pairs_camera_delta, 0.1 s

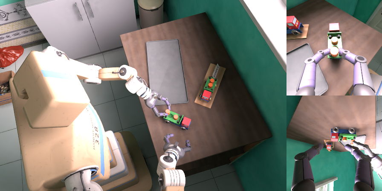R 167 202 1129, 34 -28 90, -91 -35 23, 60, tips 0 -39 147, 0 38 147. L 123 81 1253, 70 57 43, -44 82 -36, 17, tips 0 18 145, 0 -16 146. Base. Camera 1257, -6 -43 -90

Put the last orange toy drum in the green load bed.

R: position x=+0 y=+0 z=+0 grip=+1 thumb thumb_x=+0 thumb_y=+0 thumb_z=+0 index index_x=+0 index_y=+0 index_z=+0 | L: position x=+12 y=+8 z=+2 rotation rx=-0.4 ry=+2.9 rz=-0.8 grip=-15 thumb thumb_x=+0 thumb_y=-15 thumb_z=-6 index index_x=+0 index_y=+21 index_z=-9 | base forward=+0 left=+0 turn_left=+0.0
